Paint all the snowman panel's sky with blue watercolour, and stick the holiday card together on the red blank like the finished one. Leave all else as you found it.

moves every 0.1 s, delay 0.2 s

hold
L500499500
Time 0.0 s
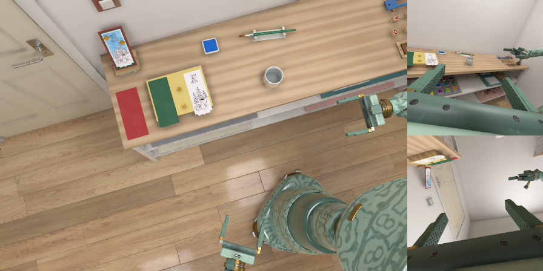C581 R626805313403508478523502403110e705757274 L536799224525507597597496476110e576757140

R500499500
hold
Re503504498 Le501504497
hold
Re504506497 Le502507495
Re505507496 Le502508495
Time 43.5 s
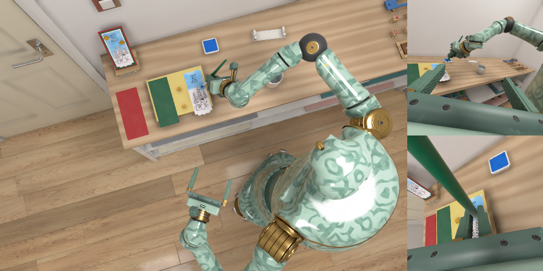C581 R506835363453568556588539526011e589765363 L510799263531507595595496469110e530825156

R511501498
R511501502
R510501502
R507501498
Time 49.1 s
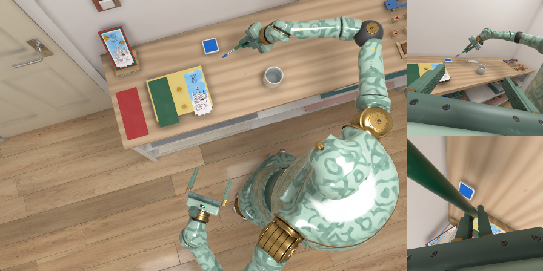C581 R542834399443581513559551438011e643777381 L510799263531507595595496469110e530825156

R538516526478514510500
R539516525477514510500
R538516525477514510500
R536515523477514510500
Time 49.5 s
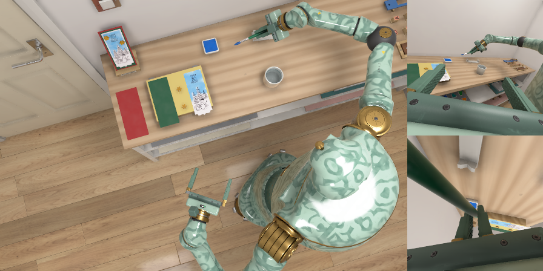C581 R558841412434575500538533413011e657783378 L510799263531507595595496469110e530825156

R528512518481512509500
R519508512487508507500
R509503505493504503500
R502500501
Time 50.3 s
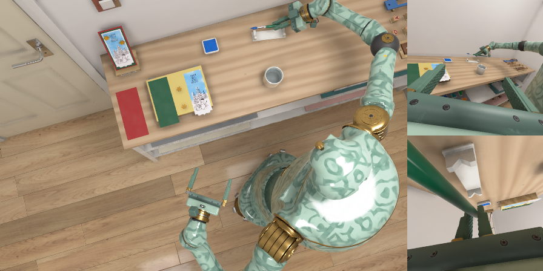C581 R576848424421561491512500401011e661790376 L510799263531507595595496469110e530825156

R494506499
R488513498
R482519498
R480522498
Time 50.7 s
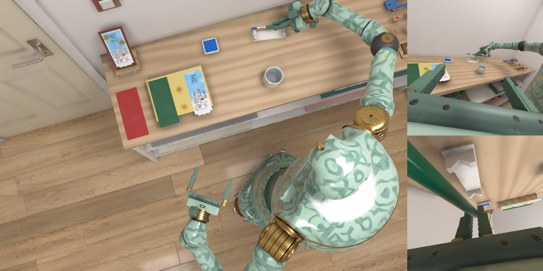C581 R575849423421561490512500401011e661790376 L510799263531507595595496469110e530825156

R484522498
R489519499
R494515499
R497511499
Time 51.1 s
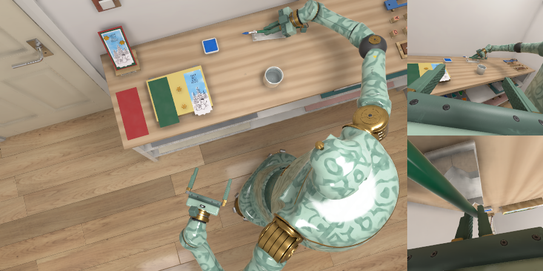C581 R567859422421561490512500401011e653796377 L510799263531507595595496469110e530825156

R499506500
R500502500500500500523
hold
hold
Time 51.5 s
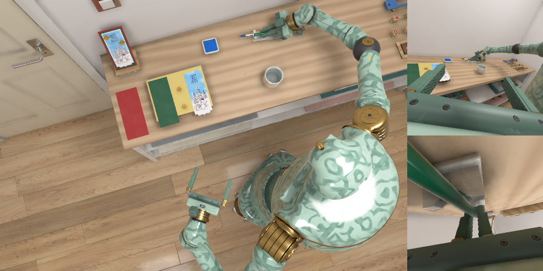C581 R565864422421561490512500401011e649799376 L510799263531507595595496469110e530825156

hold
hold
hold
hold
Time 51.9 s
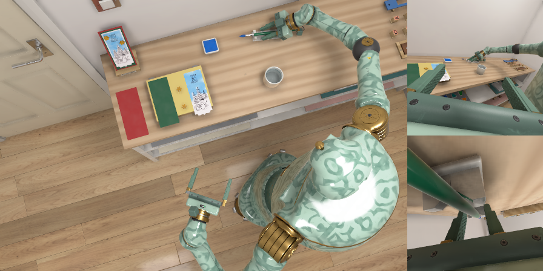C581 R565864422421561490512500401034e649799376 L510799263531507595595496469110e530825156

R503491500
R504481500e510486503
R503472498501500501500
R499467496503501504500
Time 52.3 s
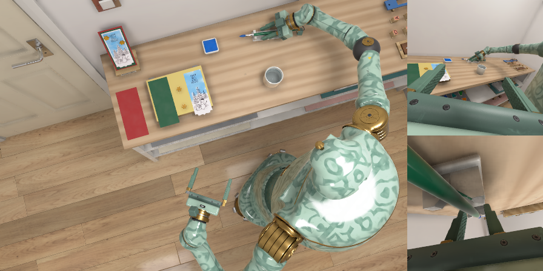C581 R566862422421561490512500401034e650798376 L510799263531507595595496469110e530825156

R489466492506502508500
R481469488508502510500
R480476488507502510500
R486484492505501507500
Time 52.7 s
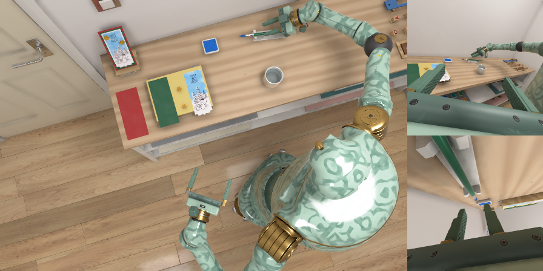C581 R565849421418557495510506401034e658792376 L510799263531507595595496469110e530825156

R493492496503500504500
hold
hold
hold
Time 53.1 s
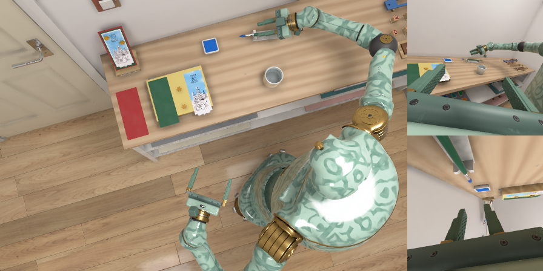C581 R558842417412548500508515401034e661791376 L510799263531507595595496469110e530825156

B500501499
B500505496
B501511492
B501517487
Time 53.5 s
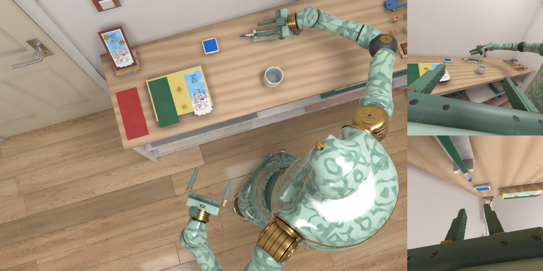C581 R558842417412547501507515401034e661792375 L510799263531507595595496469110e530825156

B501523483
B501528479
B502533475
B503537471
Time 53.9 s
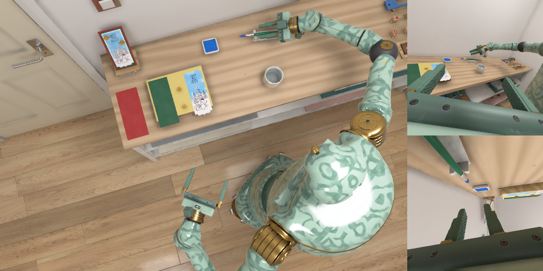C581 R560842414412547504504515401034e661792368 L506799262534507594594496466110e522825154

B503542467
B503547464
B504550461
B504554459
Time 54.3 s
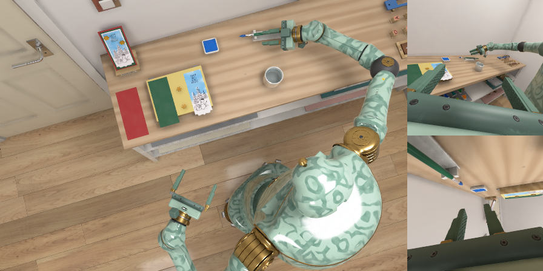C581 R564842406413547511495515401034e660792352 L496799259542507590591496458110e503825151

B505557456
B505560454
B505561453
B505563452
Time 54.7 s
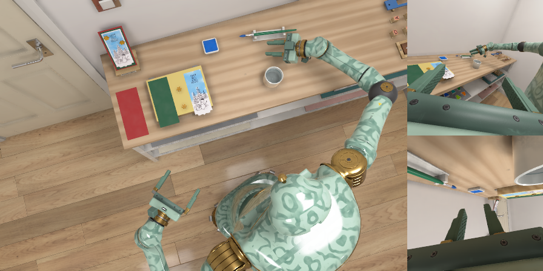C581 R567842395415547522483515403034e656792329 L482799257554507584584496447110e475825149

B505564451
B505564450
B506564450
B506564451
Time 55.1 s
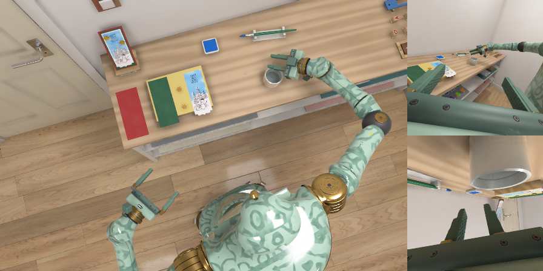C581 R570842380419547535469515406034e648792302 L466799257565507575576496435110e443825151

B505563452
B505561453
B505560454
B505557456
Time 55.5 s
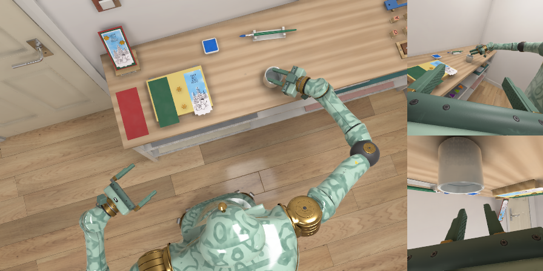C581 R570842366425547546455515412034e636792277 L448799260576507565565496424110e410825158

B504553459
B503550462
B503547464
B503542467
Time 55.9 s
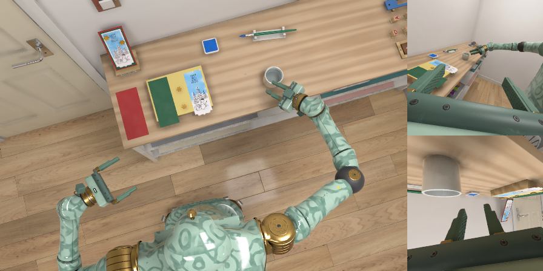C581 R569842353432547556443515419034e622792256 L434799264584507554554496416110e382825169

R500500500 B503538471
B502533475
B502528479
B501522483
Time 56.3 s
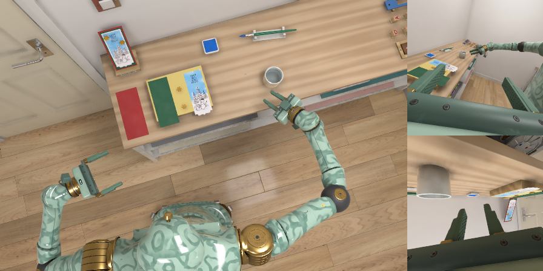C581 R566842343438547563436515425034e610792241 L423799269589507545545496411110e362825179

B501516487
B500511491
hold
hold
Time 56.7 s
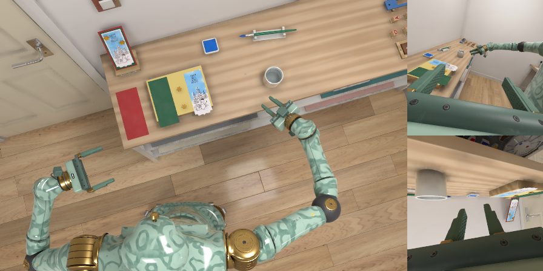C581 R565842338442547566431515429034e603792234 L418799272591507540540496409110e352825186

hold
hold
hold
hold
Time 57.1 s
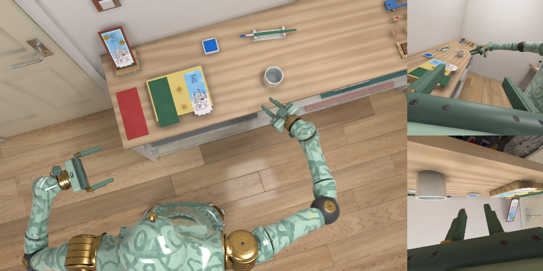C581 R565842337442547566431515429034e602791233 L418799272592507539540496408110e351825186

hold
R490501494504498496500 L503509506498498503487
R477502488510496492500 L506520515496496507461
R466502483514495489500 L507529524494494510500
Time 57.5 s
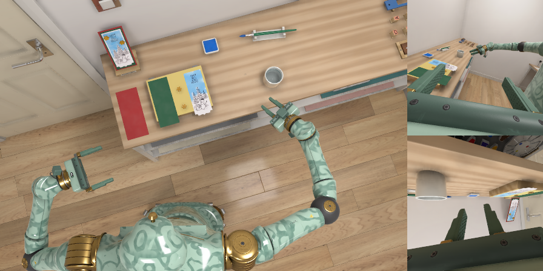C581 R565842337442547566431515429034e602791233 L417799272592507539540496408110e351825186

R458502480517494487497 L508535530492492513470
R454503478519495485500 L506538535491491515500
R452503478519496486500 L503537539490490516467e488480540
R452502479519497487500 L498534542489489517500e496488545
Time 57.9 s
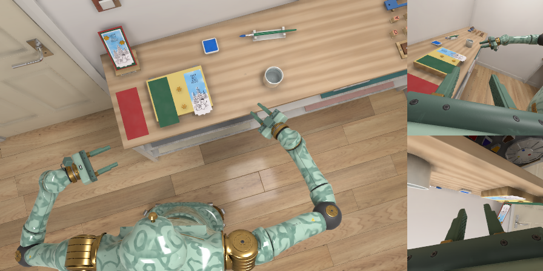C581 R551843330444543571441539430034e604792228 L421810282586523545548494412043e346820193

R452501481518499487500 L493530544489489518488e503495547
R452502481517500487500 L489524545489489518500
R453502481517501486500 L485519547489488518500
R453502482517502487497 L482513546489489517500
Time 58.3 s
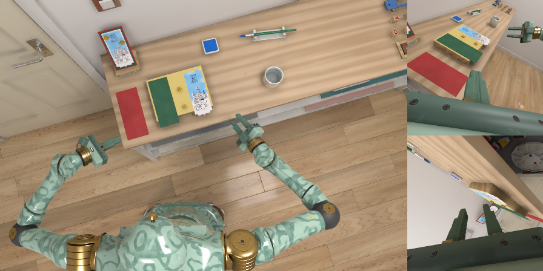C581 R530844321449532580455569443031e602795230 L420826300570550551562493422000e343815212

R453501482516503487500 L480508544490490516500
R453501482516504487500 L482504535492492513500
R452501483515504487500 L486501523495494509500
R453501483514505487500 L492499511
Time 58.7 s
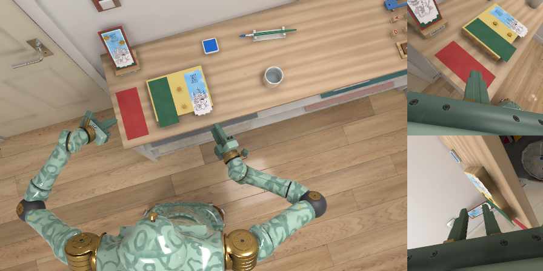C581 R509846312457521588470589464028e594806238 L413832319547573550574497433000e349812233

R453501483514506486500 L497498504499499502500
R453503486513506487500 L500499500
R455504492512506488500e448532510
R468506503508504492500e461517510
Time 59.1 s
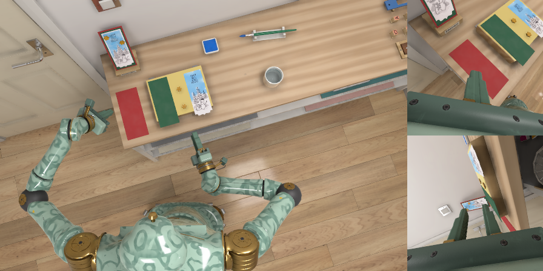C581 R488846305466508594488598487028e577824245 L409833326539579548578500437000e352809240

R483508511503502496500
R494506510
R499502504500500500500
hold
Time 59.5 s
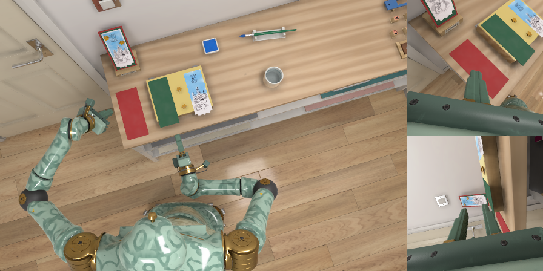C581 R474849305473500596500600500028e559833249 L409833326538579548578500437000e352809240

hold
R496507506
R491514513500499500497
R487517517
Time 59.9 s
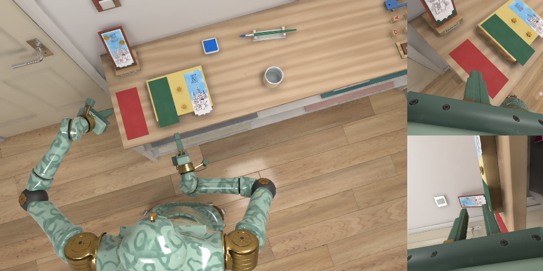C581 R473850306473500596500600500028e559833249 L409833326538579548578500437000e352809240

R486518518500499500495
R489514519
R491509519499500500497
R493504518
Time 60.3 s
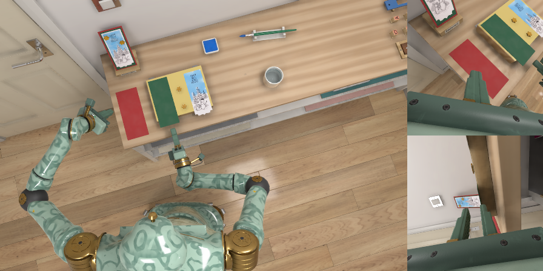C581 R468857313472499596500600501021e552834252 L409833326538579548578500437000e352809240

R495501515
R498499509
hold
hold
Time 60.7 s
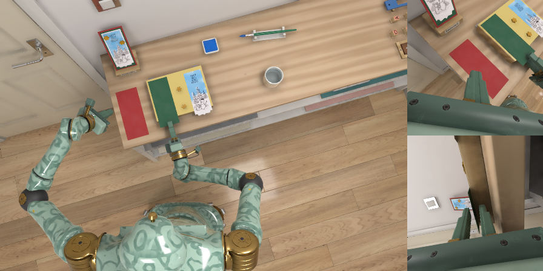C581 R465860321472500596500600500018e546833254 L409833326538579548578500437000e352809240

R500500499500500500482
hold
hold
hold
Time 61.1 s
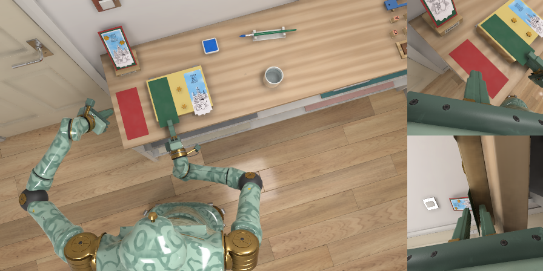C581 R465860322472500596500600500017e546833255 L409832326538579548578500437000e352809240

hold
hold
R500490499
R498481499
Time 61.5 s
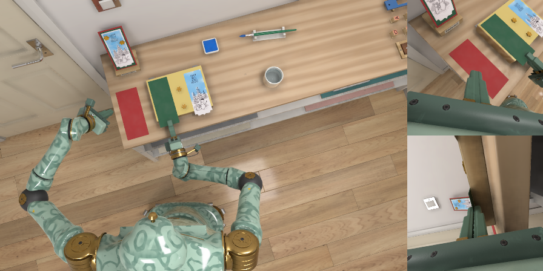C581 R465859322472500596500600500001e546833255 L409833326538579548578500437000e352809240

R485482495
R470488490
R460494488
R457498487
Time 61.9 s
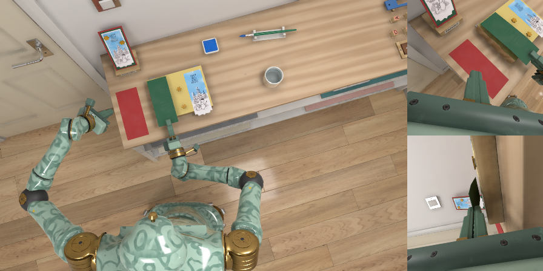C581 R462854321472500596500600500001e545832256 L409832326538579548578500437000e352809240

R457499487
R457500487500499500500
R460503488499499500500e462500496
R466507489498499499500
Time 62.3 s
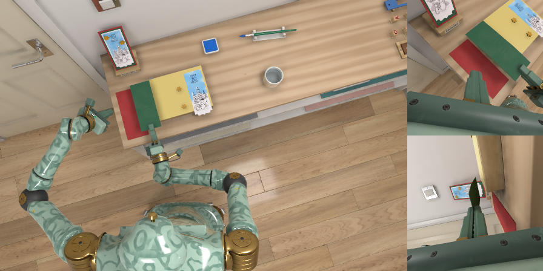C581 R444852315472500596500600500001e529835254 L409833326538579548578500437000e352809240

R479513493495500498500
R492517496494500498500
R499512499496499499500
R500504500
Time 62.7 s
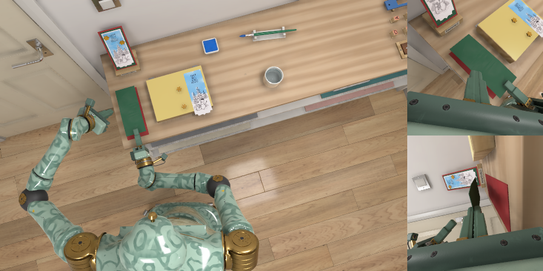C581 R430856311472504596502600496001e515835251 L409833326538579548578500437000e352809240

hold
R500499499
L501501501
R501503500500501500500 L503507507
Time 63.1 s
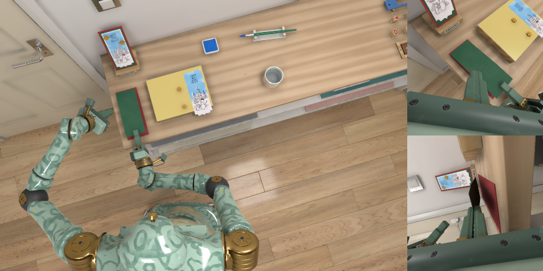C581 R429859311471508595503600493001e515836251 L409833326538579548578500437000e352809240

R501507500 L506514514499501500500
R500508500 L510522523499502501500
R500509500 L513528529499503502500
R501509500 L514531532498504502500
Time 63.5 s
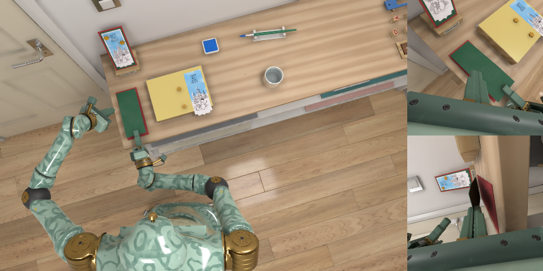C581 R429860311472508596503600493001e514836250 L410836329539579547577500437000e354810242

R500507500 L514532532498503502500
R500504500 L513532529499502502500
L511530525500502502500
L507525516500502501500
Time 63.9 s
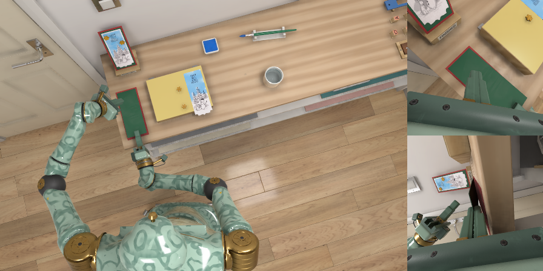C581 R429864311472508596503600493001e513836249 L416849343539582542574499433000e367813253

L503522507
L500517503
L500513500
L501507499
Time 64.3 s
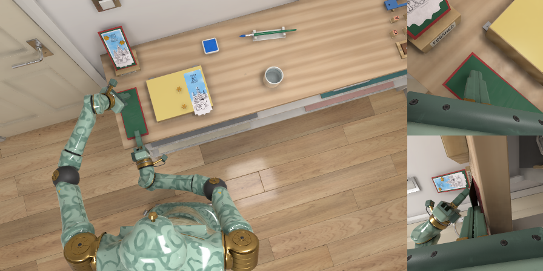C581 R429864311472508596503600493001e513836249 L419861350539583540572499431000e377815259

L501503499
hold
hold
R500497500500500500512
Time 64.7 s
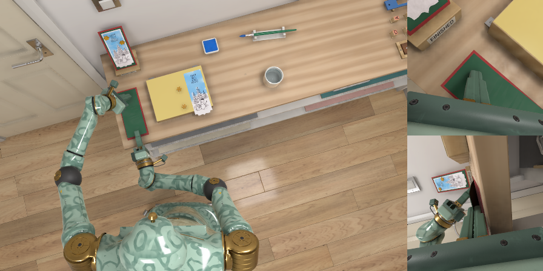C581 R429864311472508596503600493001e513836249 L419864351539583541572500431000e378816258

R500494500
hold
R500498498
R502498491
